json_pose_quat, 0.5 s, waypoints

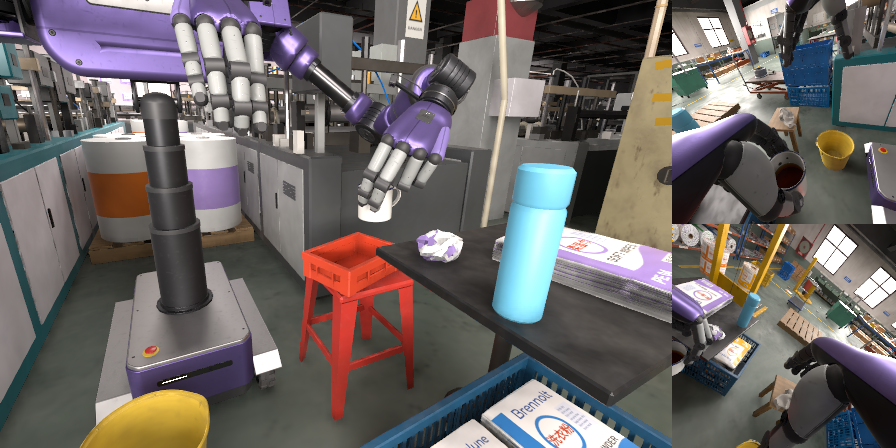R 650 129 983, 0 0 -100, 100 0 0, 168, tips 26 -18 216, 37 182 218, 7 183 219, -22 184 213, -49 181 180. L 656 439 810, -28 -24 -93, -67 74 1, 73, tips 26 -31 218, 42 -130 220, 11 -130 219, -17 -75 98, -39 -73 89. Camera 1311 -7 993, -84 44 -31, 45 89 2
{"right": {"position": [0.650, 0.129, 0.983], "rotation": [0.001, -0.707, -0.707, 0.001], "gripper": 0.168, "thumb": [0.026, -0.018, 0.216], "index": [0.037, 0.182, 0.218], "middle": [0.007, 0.183, 0.219], "ring": [-0.022, 0.184, 0.213], "little": [-0.049, 0.181, 0.180]}, "left": {"position": [0.656, 0.439, 0.810], "rotation": [0.174, 0.352, -0.918, 0.062], "gripper": 0.073, "thumb": [0.026, -0.031, 0.218], "index": [0.042, -0.130, 0.220], "middle": [0.011, -0.130, 0.219], "ring": [-0.017, -0.075, 0.098], "little": [-0.039, -0.073, 0.089]}}

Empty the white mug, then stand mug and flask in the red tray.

{"right": {"rotation": [0.000, -0.707, -0.707, 0.000]}, "left": {"position": [0.626, 0.334, 0.744], "rotation": [0.182, 0.348, -0.917, 0.068], "gripper": 0.059, "thumb": [0.028, -0.051, 0.215], "index": [0.040, -0.120, 0.218], "middle": [0.011, -0.119, 0.217], "little": [-0.038, -0.072, 0.089]}}
